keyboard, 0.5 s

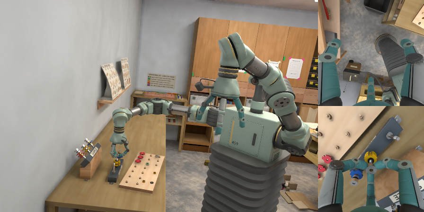R -178 613 1320, 0 100 0, -99 0 -13, 18, tips 0 -17 131, 15 9 131, -15 8 131. L 219 207 769, 0 100 0, -70 0 72, 142, tips 0 82 147, 71 -41 147, -71 -41 147. Base. Camera 711, 2 22 98, 99 -10 0

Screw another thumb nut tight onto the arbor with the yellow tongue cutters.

R> f1 x15 thumb 0 -2 1 index 3 1 3 middle -3 3 2
